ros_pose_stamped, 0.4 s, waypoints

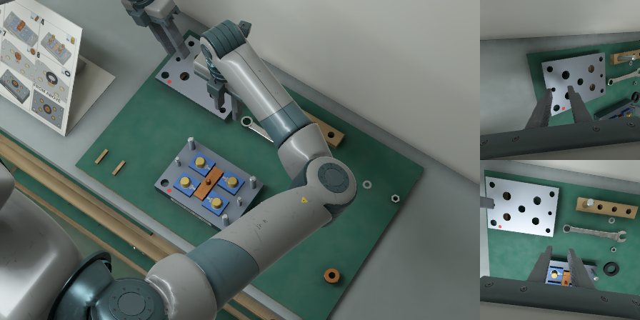R 604 -26 141, -1 0 -100, -1 -100 0, 36. L 687 181 79, -1 -42 -91, 0 -91 42, 35. Base. Camera -10 -527 1658, 32 25 -92, 57 -82 -3
right_pose: {position: {x: 0.6038, y: -0.0262, z: 0.1408}, orientation: {x: 1.000, y: -0.004, z: -0.003, w: 0.001}}
right_gripper: {position: 0.0356}
left_pose: {position: {x: 0.6868, y: 0.1807, z: 0.0790}, orientation: {x: 0.977, y: -0.001, z: -0.003, w: 0.215}}
left_gripper: {position: 0.0353}
base: {forward: 0.0000, left: 0.0000, turn_left: 0.000}

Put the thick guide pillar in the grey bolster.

right_pose: {position: {x: 0.7147, y: -0.0820, z: 0.1236}, orientation: {x: 1.000, y: -0.004, z: 0.000, w: 0.001}}
left_pose: {position: {x: 0.6866, y: 0.1810, z: 0.0791}, orientation: {x: 0.977, y: -0.001, z: -0.003, w: 0.215}}
base: {forward: 0.0001, left: 0.0000, turn_left: 0.000}
